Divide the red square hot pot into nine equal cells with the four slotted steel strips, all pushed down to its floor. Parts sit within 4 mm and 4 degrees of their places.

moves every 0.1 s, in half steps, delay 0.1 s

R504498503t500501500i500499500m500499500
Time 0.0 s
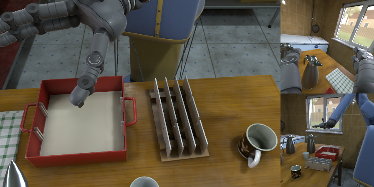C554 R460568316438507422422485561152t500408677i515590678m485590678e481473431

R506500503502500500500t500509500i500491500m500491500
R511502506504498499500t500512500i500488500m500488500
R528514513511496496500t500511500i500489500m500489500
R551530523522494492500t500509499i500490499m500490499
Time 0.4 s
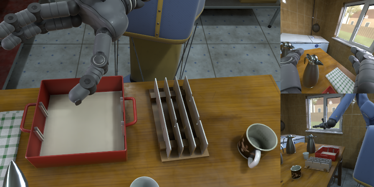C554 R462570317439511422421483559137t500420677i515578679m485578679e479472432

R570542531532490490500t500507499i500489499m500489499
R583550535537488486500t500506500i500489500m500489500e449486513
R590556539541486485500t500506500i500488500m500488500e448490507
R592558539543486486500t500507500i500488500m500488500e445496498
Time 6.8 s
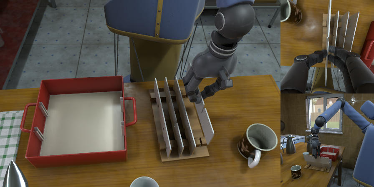C554 R544636351495600500401495491000t500490676i515509677m485510677e456498391

R426472484500540502500
R400488480500550502500
R390496480499556504500
R386496479499560504500e413510507
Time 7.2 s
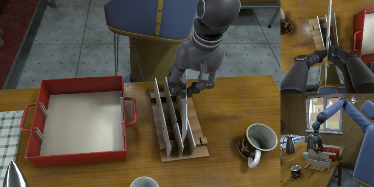C554 R527632348494600501403494522000t500490676i515509677m485510677e439499391

R387496481499560504500e417510511
R389496482499558504500
R390500478499558506500
R390502478499560506500
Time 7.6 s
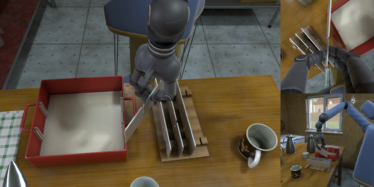C554 R502632343493600504421492561000t500490676i515510677m485510677e419502394

R390502478499560506500e424520515
R390502480499558504500e425518519
R390502480499558504500e425522519
R390502480497558504500e427524521
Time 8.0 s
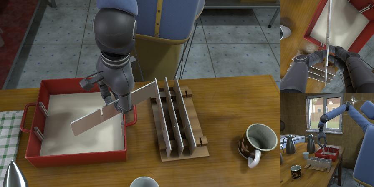C554 R478634339494600507455491589000t500490676i515510677m485510677e402507398

R400502480499554506500e438524519
R418500483499544504500e453520514
R447500490499530504500e470514509
R474496495497516504500e485506503
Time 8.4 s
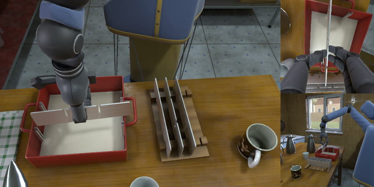C554 R458635334495599509490491599000t500490676i515510677m485510677e390511402

Re498504500
R502494500
hold
hold
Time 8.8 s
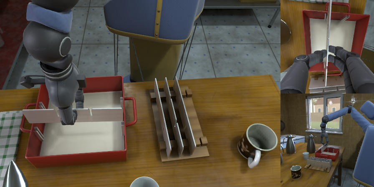C554 R456635334494599508495492600000t500490676i515510677m485510677e390511402

R500502502500498500500
R499510504498498498500
R501516504498498498500
R504516503
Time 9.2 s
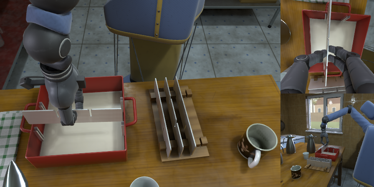C554 R455637334495600507494492600000t500490676i515510677m485510677e388513402

R508512501
R510508502
R506506503501500496500
R502506502501500494500
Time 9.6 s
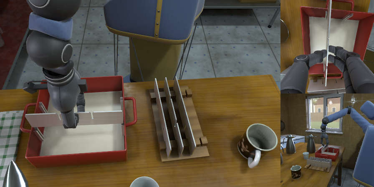C554 R456641334495600507493492599000t500490676i515510677m485510677e387515401

R498506502499500494500
R498508502499500494500
R500512502e488512498
R500518500
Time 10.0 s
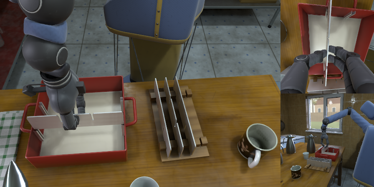C554 R455643334500600507493493599000t500490676i515509677m485510677e383517401

R502524500
R502532502
R500536502
R502538500t500521489i500483492
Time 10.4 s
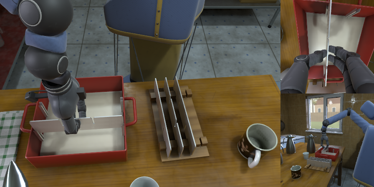C554 R455650334500600508493492599000t500490676i515509677m485510677e383521398

R504536501
R504530503e501518486
R502522502
R502514502
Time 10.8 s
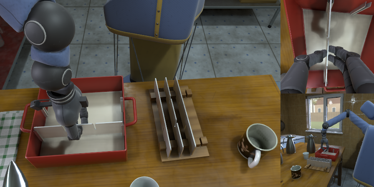C554 R455659334500600508493492599000t500490676i515509677m485510677e383525395

hold
R502500502
hold
R502500500
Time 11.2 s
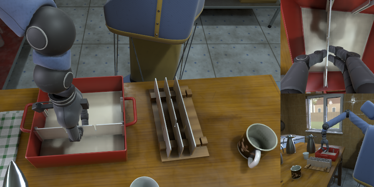C554 R455660334500600507493493599000t500490676i515509677m485510677e382526395

R502502500t500516492i500487494m500487494
Rt500505498i500495498m500495498
R502500502t500499500i500501500m500501500
R502498502t500498500i500502500m500502500
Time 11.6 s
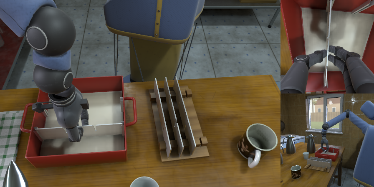C554 R455660334500600507493493599000t500489676i515510677m485511678e382526395

Rt500497500i500503500m500503500
R502496502t500496500i500504500m500504500
R502492502t500494500i500505500m500505500
R504484501m500503500
R504476501m500502500
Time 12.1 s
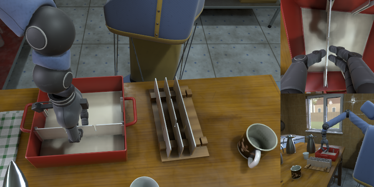C554 R455659334500600507493493599009t500484676i515515677m485515678e382525395

R504452503500498500500
R508430503500496500500
R525428507500486500500e523456516
R547442509500472500500
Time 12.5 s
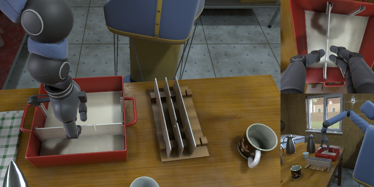C554 R456648335500600507490493599013t500482676i515517678m485517678e384518399

R571466513500458500500
R584488517500448500500
R590498520500444500500
R592498521500444500500e572480474
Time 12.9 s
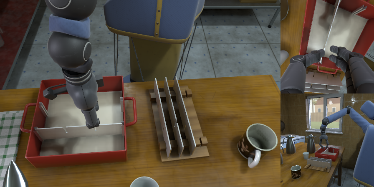C554 R471643337498600507459493591013t500482676i515517678m485517678e397512396

R594498521500442500500e573480477
R594500521500442498500e571484476
R594506521500442498500
R592508519498442498500
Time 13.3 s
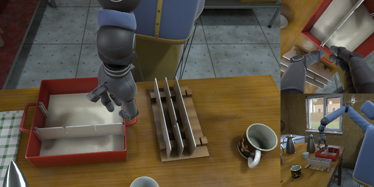C554 R490643342495600505425493566013t500482676i515517678m485517678e414508391

R594510519498442498500
R594508521498442498500
R592510521500442498500e578492484
R590510520500444498500
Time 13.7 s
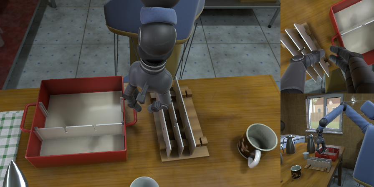C554 R509645345494600502404494528013t500482676i515517678m485517678e431506387

R582508519498450500500
R570506515498458498500
R545504510500472498500
R523502506500484498500
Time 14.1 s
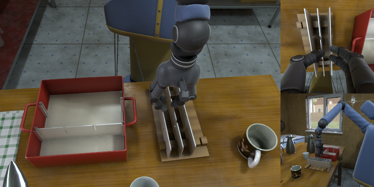C554 R525647349494600500400494493013t500482676i515517678m485517678e443505386

R509500504
hold
hold
hold
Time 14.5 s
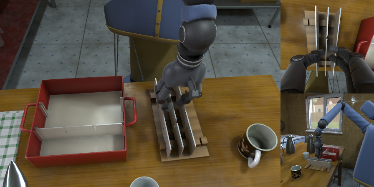C554 R527648349494600499401494489013t500482676i515517678m485517678e444505385

R506504501
R506514503500502502500
R506530503
R504540501
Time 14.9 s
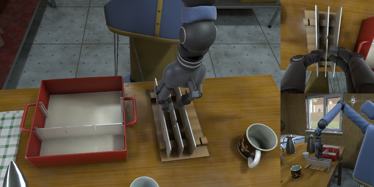C554 R527650349494600499401494490013t500482676i515517678m485517678e445507384

R502534500e507518485
R502522502
hold
R502500502
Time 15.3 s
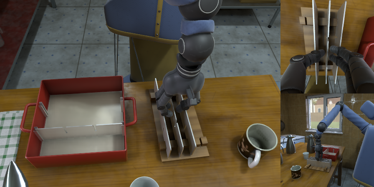C554 R528656349494600500401494490013t500482676i515517677m485517678e447509382

Rt500500501i500500501
hold
hold
R502502502t500504500i500496500m500497500
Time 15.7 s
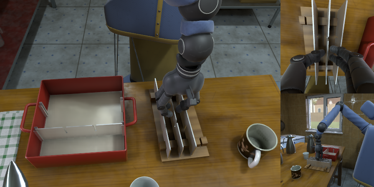C554 R527657349494600499401494490012t500482677i515516678m485517678e447509382

R502506502t500505500i500495500m500496500
R502506500t500505500i500495500
R502504500t500505500i500495500m500496500
Rt500505500i500495500m500496501
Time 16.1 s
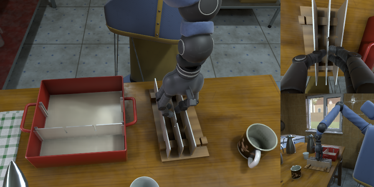C554 R528657349494600499401493490003t500487677i515511678m485513678e447510381

R502502502t500501500i500500499m500496501
Rt500505498i500496498m500498499
Rt500514493i500490495m500491495
Rt500522489i500483493m500485492
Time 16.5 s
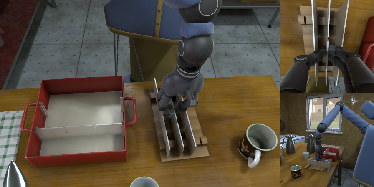C554 R527658349494600499401494490000t500489677i515510678m485511678e447510381

Rt500523488i500482492m500483492
R502488500i500482492m500483492
R502476500t500522488
R502448500
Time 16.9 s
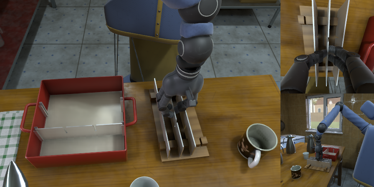C554 R527657349494600499401494490000t500490676i515509678m485510678e446509382

R502422502i500482492
R502404502
R498404502500502500500e485452546
R481422503500512502500
